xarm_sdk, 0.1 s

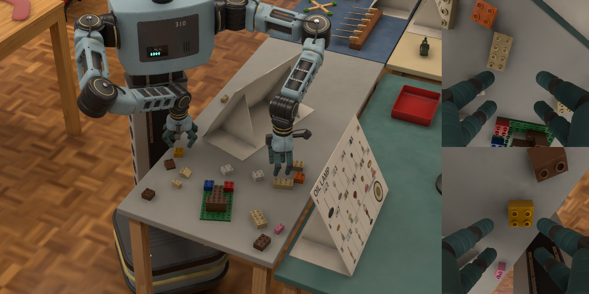R 183 10 58, -22 8 -97, -33 -94 0, 44, tips 19 -30 131, 19 30 131, -19 29 131, -19 -30 131. L 472 250 112, 0 0 -100, 99 -17 0, 42, tips 19 29 131, 19 -29 131, -19 -29 131, -19 29 131. Base. Camera 1936 -447 1429, -75 26 -61, 32 95 1
right.set_servo_cartesian([182.8, 10.3, 58.3, -179.9, 13.6, -19.4])
right.set_gripper_position(334)
right.move_thumb(18.6, -29.9, 131.0)
right.move_index(18.6, 30.2, 131.1)
right.move_middle(-18.6, 29.1, 130.6)
right.move_ring(-18.6, -29.5, 130.8)
left.set_servo_cartesian([472.0, 250.1, 112.1, 180.0, 0.1, 80.2])
left.set_gripper_position(321)
left.move_thumb(19.1, 28.9, 130.7)
left.move_index(18.6, -29.5, 130.9)
left.move_middle(-18.6, -29.2, 130.6)
left.move_ring(-18.6, 29.4, 130.7)
base.move(0.0, 0.0, 0.0)

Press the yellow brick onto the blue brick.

right.set_servo_cartesian([170.4, 7.8, 56.8, -180.0, 14.9, -19.3])
right.set_gripper_position(335)
right.move_thumb(18.6, -29.5, 131.0)
right.move_index(18.6, 30.5, 131.1)
right.move_middle(-18.6, 29.5, 130.6)
right.move_ring(-18.6, -29.2, 131.0)
left.set_servo_cartesian([472.1, 250.1, 112.0, 180.0, 0.1, 80.2])
left.set_gripper_position(326)
left.move_thumb(19.1, 29.1, 130.7)
left.move_index(18.6, -29.7, 130.9)
left.move_middle(-18.6, -29.3, 130.6)
left.move_ring(-18.6, 29.6, 130.7)
